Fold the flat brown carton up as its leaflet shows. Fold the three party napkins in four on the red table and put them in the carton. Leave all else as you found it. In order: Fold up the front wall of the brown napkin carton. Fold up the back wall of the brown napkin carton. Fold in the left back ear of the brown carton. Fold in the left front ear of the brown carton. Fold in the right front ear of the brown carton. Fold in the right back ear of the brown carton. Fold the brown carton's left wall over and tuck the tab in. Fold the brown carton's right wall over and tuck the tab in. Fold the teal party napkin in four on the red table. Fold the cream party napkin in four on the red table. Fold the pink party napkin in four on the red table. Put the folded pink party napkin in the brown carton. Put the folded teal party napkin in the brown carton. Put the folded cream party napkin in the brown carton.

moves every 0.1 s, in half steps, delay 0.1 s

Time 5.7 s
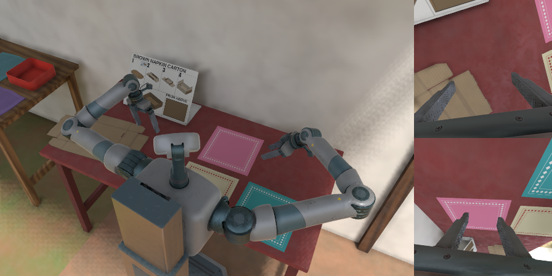C545 R578812539446576535445500416065e640762434 L434817582522597490575477438128e354792550

L587512493496518480500e547544537
L594508489497520478500e556540542
L601504487497522478500e563536546
L606500485496524480500e570532550
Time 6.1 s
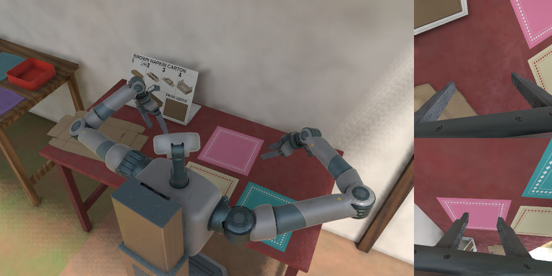C545 R578812539446576535445500416065e640762434 L449819581533593484564466431128e364801557

L612496480498528480500e577526555
L621494473500532481500e586522558
L625492466500536481500e592514560
L630488459502538482500e598508560
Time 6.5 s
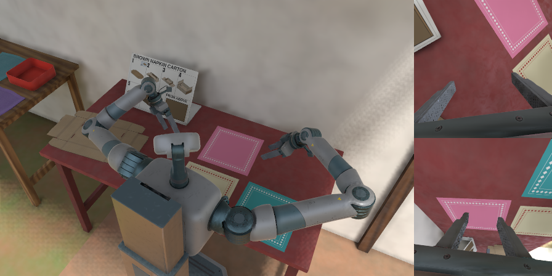C545 R578812539446576535445500416065e640762434 L465819578539589478550459424128e373804563

L629484454504540482500e603498559
L627480447505542485500e607488559
L624476444506542487500e610478557
L619474438508542490500e610466555
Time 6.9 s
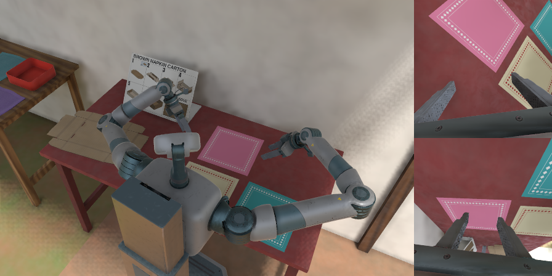C545 R578812539446576535445500416065e640762434 L489816570541586469525457413128e394803575

L614472437509542490500e610454551
L606472434511542493500e613448546
L599472432512540496500e611438541
L590476431515538499500e606430535
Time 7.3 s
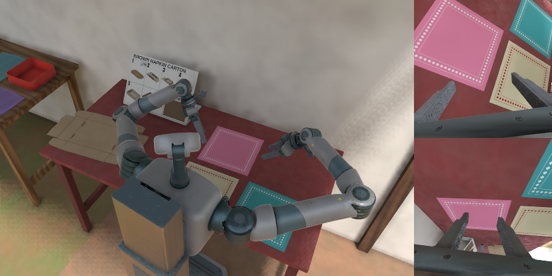C545 R578812539446576535445500416065e640762434 L507811560536586464502461408128e412796583

L581478432517538499500e606422529
L575480434518536502500e600416523
L565484437518536502500e596410515
L557486441520532504500e589408511
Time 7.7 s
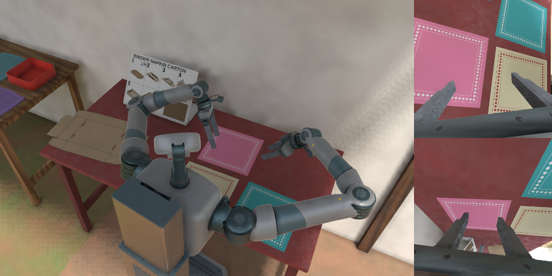C545 R578812539446576535445500416065e640762434 L521808550528589465482469407128e429782587

Re499502504 L549492447520532504500e585408503
L544494451521528507500e581406497
L537496458521526507500e577408492
L529498463520524509500e570408487
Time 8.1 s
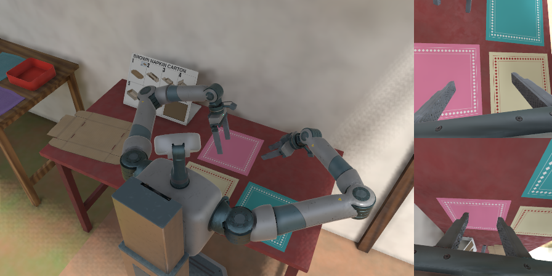C545 R578812539446576535445500416065e640762434 L529806541519594471466479408128e442767587

L525500470520522509500e564414483
L521502475520520509500e559416480
L517502480520518509500e552418477
L511504485520516509500e546420475
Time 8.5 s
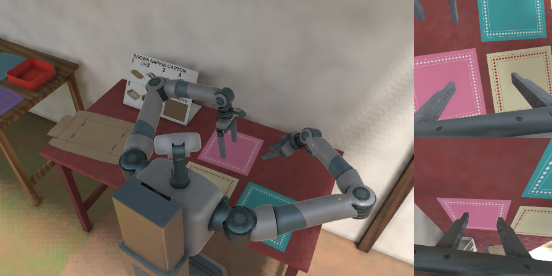C545 R578812539446576535445500416065e640762434 L533806537512597479457486411128e450757585

L508502490518512508500e540424473
L506502494516510508500e533434475
L505502497516510508500e529440476
R498502499 L502504501515508505500e527450477
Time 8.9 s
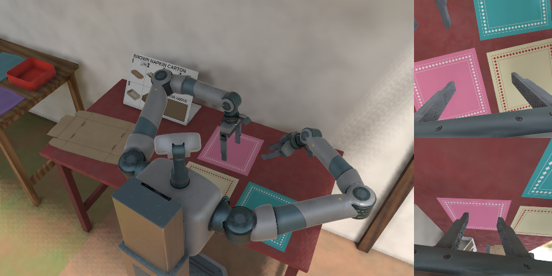C545 R578812539446576535445500416065e640762434 L535806535505599490450494414128e458742580

L502502501513508504500e522454478
L499502502511506504500
L499502502509504505500e516470484
L499502502507504504500
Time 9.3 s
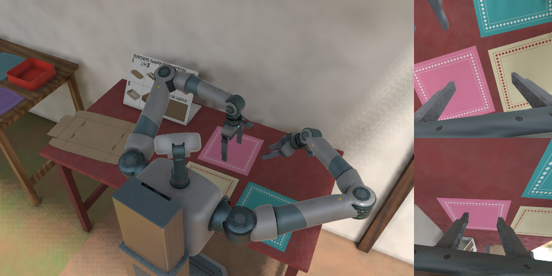C545 R578812539446576535445500416065e640762434 L536807535501600497446498416128e461736577

hold
hold
hold
hold
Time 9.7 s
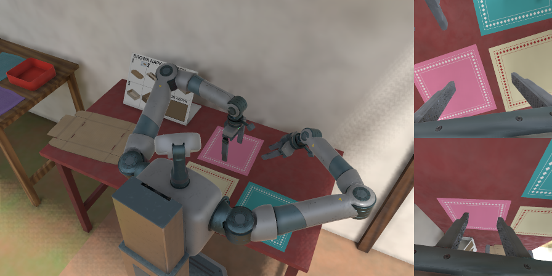C545 R578812539446576535445500416065e640762434 L536807535500600499445499416128e462734576

hold
L496502499
L494502498
hold
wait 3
